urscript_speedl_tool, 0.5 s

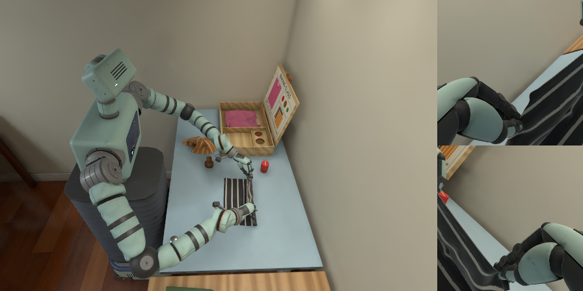R 151 943 574, 29 87 39, 85 -42 31, 0, tips 11 37 105, 20 38 104, 2 39 106. L 159 951 777, 29 88 -38, -86 41 30, 0, tips 13 -38 103, 17 -47 105, 4 -40 104. Base. Camera 1042, 1 70 72, 100 -2 0

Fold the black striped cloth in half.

speedl(in_tool([0.021, -0.077, 0.013, 0.00, 0.00, 0.00]), a=5) # right
rq_move(255) # right
set_thumb([0.000, 0.000, 0.000]) # right
set_index([0.000, 0.000, 0.000]) # right
set_middle([0.000, 0.000, 0.000]) # right
speedl(in_tool([0.017, 0.069, 0.011, 0.00, 0.00, 0.00]), a=5) # left
rq_move(255) # left
set_thumb([0.000, 0.000, 0.000]) # left
set_index([0.000, 0.000, 0.000]) # left
set_middle([0.000, 0.000, 0.000]) # left
set_base([0.000, 0.000, 0.000])
